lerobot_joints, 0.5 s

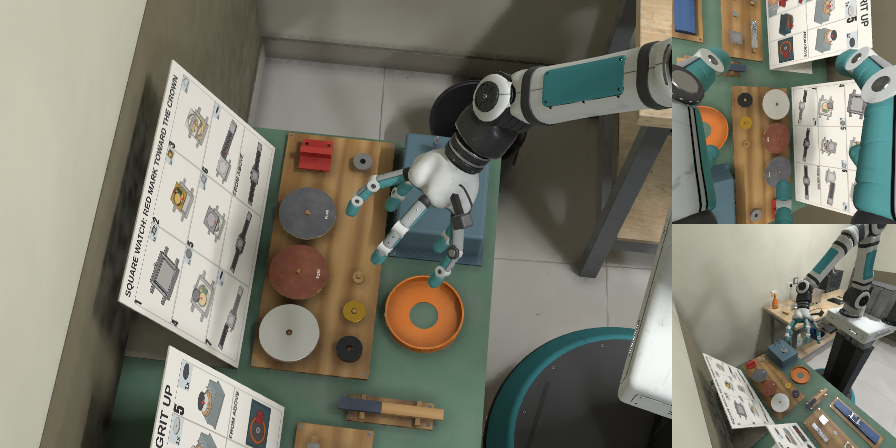R joints 4 3 133 64 42 -19, 516 120 348, 35 58 -74, 83 -55 -4, 140, tips 0 -79 147, 74 -24 147, 46 63 147, -46 63 147, -74 -24 147. Torso joints 830. Base. Camera 349 761 1778, 16 -40 -90, -94 -35 -1
{"j1.pos": 4.1, "j2.pos": 3.3, "j3.pos": 132.6, "j4.pos": 63.9, "j5.pos": 42.1, "j6.pos": -18.6, "grip.pos": 89, "thumb_x.pos": 0.0, "thumb_y.pos": -79.5, "thumb_z.pos": 146.9, "index_x.pos": 73.8, "index_y.pos": -23.8, "index_z.pos": 147.0, "middle_x.pos": 45.8, "middle_y.pos": 62.7, "middle_z.pos": 147.0, "ring_x.pos": -45.8, "ring_y.pos": 62.7, "ring_z.pos": 147.0, "little_x.pos": -73.8, "little_y.pos": -23.8, "little_z.pos": 147.0, "t1.pos": 830.0, "forward.pos": 0.0, "left.pos": 0.0, "turn_left.pos": 0.0}

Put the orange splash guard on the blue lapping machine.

{"j1.pos": -1.8, "j2.pos": 12.3, "j3.pos": 129.2, "j4.pos": 43.1, "j5.pos": 34.3, "j6.pos": -12.6, "grip.pos": 90, "thumb_x.pos": 0.0, "thumb_y.pos": -79.1, "thumb_z.pos": 147.1, "index_x.pos": 75.1, "index_y.pos": -24.3, "index_z.pos": 146.5, "middle_x.pos": 46.6, "middle_y.pos": 64.3, "middle_z.pos": 146.5, "ring_x.pos": -46.7, "ring_y.pos": 64.3, "ring_z.pos": 146.5, "little_x.pos": -75.2, "little_y.pos": -24.3, "little_z.pos": 146.5, "t1.pos": 830.0, "forward.pos": -0.1, "left.pos": 0.0, "turn_left.pos": 0.0}
